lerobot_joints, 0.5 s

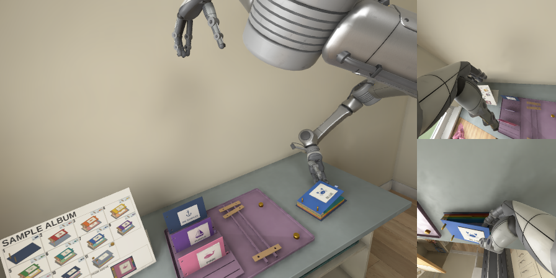R joints 33 71 -75 85 -50 65 -113, 405 -279 68, -35 93 -11, -11 -16 -98, 25, tips 15 31 134, 25 72 135, 7 72 135, -11 71 131. L joints 113 43 -58 79 80 -101 59, 691 73 706, 0 0 -100, -100 0 0, 104, tips 9 10 133, 25 -112 135, 6 -113 135, -11 -113 131. Torso joints 809. Base. Camera 379 609 690, 51 -77 -38, -86 -48 -18
{"right_j1.pos": 32.8, "right_j2.pos": 71.1, "right_j3.pos": -74.6, "right_j4.pos": 85.1, "right_j5.pos": -49.7, "right_j6.pos": 64.7, "right_j7.pos": -112.9, "right_grip.pos": 24, "right_thumb_x.pos": 15.3, "right_thumb_y.pos": 30.8, "right_thumb_z.pos": 133.9, "right_index_x.pos": 24.5, "right_index_y.pos": 71.6, "right_index_z.pos": 135.3, "right_middle_x.pos": 6.7, "right_middle_y.pos": 71.6, "right_middle_z.pos": 135.5, "right_ring_x.pos": -11.4, "right_ring_y.pos": 71.0, "right_ring_z.pos": 130.9, "left_j1.pos": 112.9, "left_j2.pos": 43.0, "left_j3.pos": -58.1, "left_j4.pos": 79.1, "left_j5.pos": 80.0, "left_j6.pos": -101.0, "left_j7.pos": 59.0, "left_grip.pos": 100, "left_thumb_x.pos": 8.8, "left_thumb_y.pos": 9.9, "left_thumb_z.pos": 133.1, "left_index_x.pos": 24.9, "left_index_y.pos": -112.4, "left_index_z.pos": 134.9, "left_middle_x.pos": 6.5, "left_middle_y.pos": -112.6, "left_middle_z.pos": 135.3, "left_ring_x.pos": -11.3, "left_ring_y.pos": -113.2, "left_ring_z.pos": 131.3, "t1.pos": 809.4, "forward.pos": 0.0, "left.pos": 0.0, "turn_left.pos": 0.0}

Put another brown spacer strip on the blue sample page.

{"right_j1.pos": 34.7, "right_j2.pos": 71.7, "right_j3.pos": -75.9, "right_j4.pos": 87.0, "right_j5.pos": -53.0, "right_j6.pos": 63.9, "right_j7.pos": -108.7, "right_grip.pos": 24, "right_thumb_x.pos": 14.9, "right_thumb_y.pos": 30.4, "right_thumb_z.pos": 133.9, "right_index_x.pos": 24.5, "right_index_y.pos": 70.6, "right_index_z.pos": 135.3, "right_middle_x.pos": 6.7, "right_middle_y.pos": 71.8, "right_middle_z.pos": 135.4, "right_ring_x.pos": -11.4, "right_ring_y.pos": 71.9, "right_ring_z.pos": 130.9, "left_j1.pos": 112.9, "left_j2.pos": 43.0, "left_j3.pos": -58.1, "left_j4.pos": 79.1, "left_j5.pos": 80.0, "left_j6.pos": -101.0, "left_j7.pos": 59.0, "left_grip.pos": 100, "left_thumb_x.pos": 8.8, "left_thumb_y.pos": 9.9, "left_thumb_z.pos": 133.1, "left_index_x.pos": 24.9, "left_index_y.pos": -112.4, "left_index_z.pos": 134.9, "left_middle_x.pos": 6.5, "left_middle_y.pos": -112.6, "left_middle_z.pos": 135.3, "left_ring_x.pos": -11.3, "left_ring_y.pos": -113.2, "left_ring_z.pos": 131.3, "t1.pos": 809.4, "forward.pos": 0.1, "left.pos": 0.0, "turn_left.pos": 0.0}
